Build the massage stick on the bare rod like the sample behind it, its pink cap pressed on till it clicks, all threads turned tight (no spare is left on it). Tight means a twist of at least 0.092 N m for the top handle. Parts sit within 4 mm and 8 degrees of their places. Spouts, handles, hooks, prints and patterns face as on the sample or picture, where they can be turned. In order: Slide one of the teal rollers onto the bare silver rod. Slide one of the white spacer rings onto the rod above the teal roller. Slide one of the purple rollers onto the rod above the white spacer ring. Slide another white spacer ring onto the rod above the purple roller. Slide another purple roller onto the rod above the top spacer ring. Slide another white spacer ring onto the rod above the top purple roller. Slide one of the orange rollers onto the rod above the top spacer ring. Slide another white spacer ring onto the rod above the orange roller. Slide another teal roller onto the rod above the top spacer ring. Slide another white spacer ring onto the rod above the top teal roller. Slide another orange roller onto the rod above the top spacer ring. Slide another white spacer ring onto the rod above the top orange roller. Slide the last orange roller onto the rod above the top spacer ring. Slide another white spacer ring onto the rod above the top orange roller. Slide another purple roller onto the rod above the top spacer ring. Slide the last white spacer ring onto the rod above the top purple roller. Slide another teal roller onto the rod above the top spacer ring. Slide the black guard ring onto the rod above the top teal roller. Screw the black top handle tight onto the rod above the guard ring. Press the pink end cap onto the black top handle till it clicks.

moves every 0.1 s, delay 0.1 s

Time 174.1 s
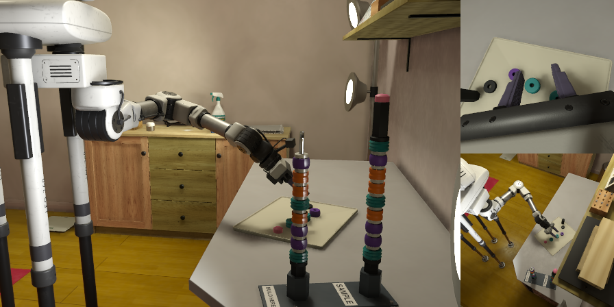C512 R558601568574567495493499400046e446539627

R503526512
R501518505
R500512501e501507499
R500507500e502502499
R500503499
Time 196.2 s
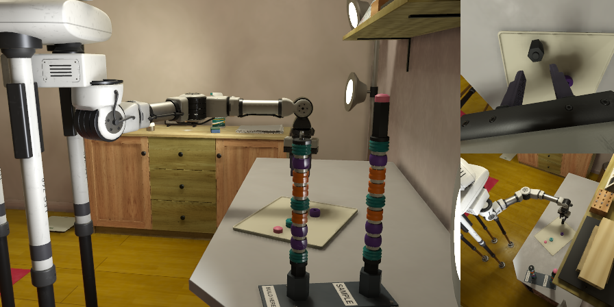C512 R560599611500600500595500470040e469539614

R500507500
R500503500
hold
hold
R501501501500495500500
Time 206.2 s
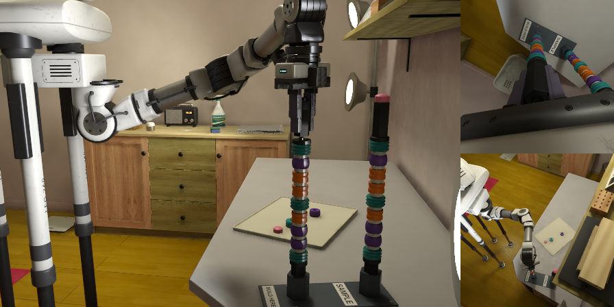C512 R535535463501600500576499565032e498510540

R499501500500496501500
R499500500500478501500
R500500500500458500500
R500500500501448500500
R500500500501446500500
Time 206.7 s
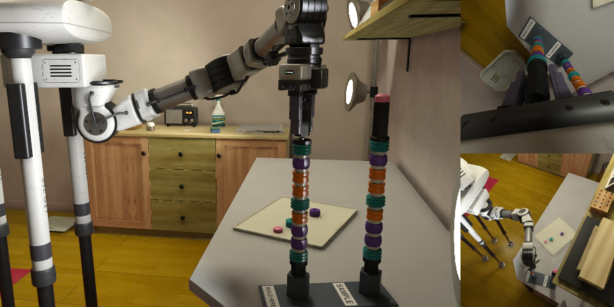C512 R535536463500600500551500586038e498510540

R500500500500446500500
R500500500500446500500
R500500500500446500500
R500500500500447500500
R500499501500447500500
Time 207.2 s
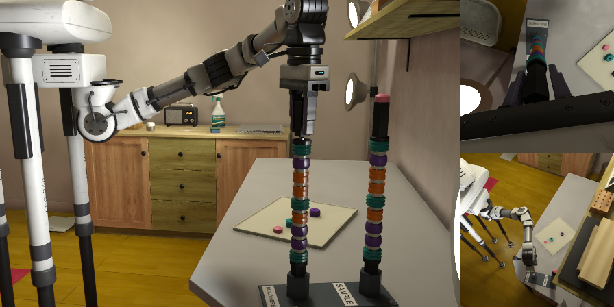C512 R535536463500600500446500584038e496506540

R500500500500446500500
R500500500500446500500
R500500500501446500500
R500500500501446500500
R500500499500446500500
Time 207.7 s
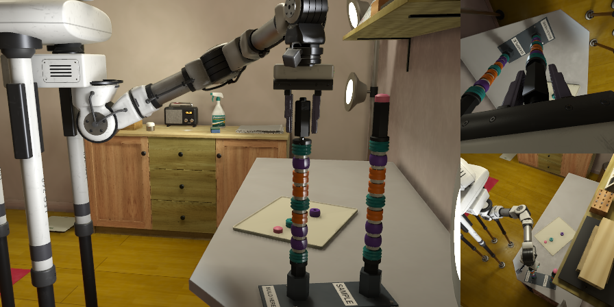C512 R535536463500600500400500509038e495503541

R500499500500447500500
R500500500500447500500
R500500500500446500500
R500500500501446500500e499498500
R500500500501446500500
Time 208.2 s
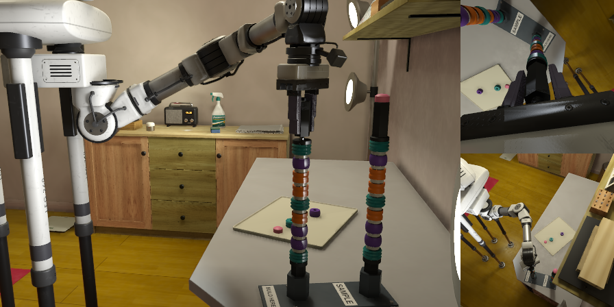C512 R535536463500600500439499421038e493498541

R500500500500446500500e500499500
R500500500500446499500e501503501
R500500500500447500500
R500500500500447500500e499497499
R500500500501446500500e501501499
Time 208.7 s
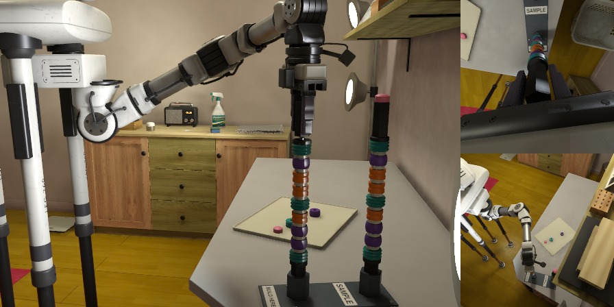C512 R535536463500600499534500406038e493498541

R500500500501446500500
R500500500500450500500
R500500500500469500500
R500500500500489500500
R500500500500498500500
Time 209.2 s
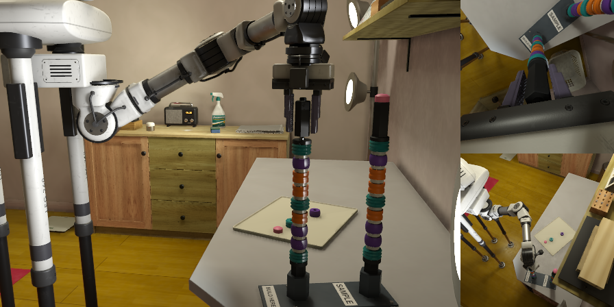C512 R535536463500600500594500466038e492496541

R500500500500500500462
hold
hold
hold
hold
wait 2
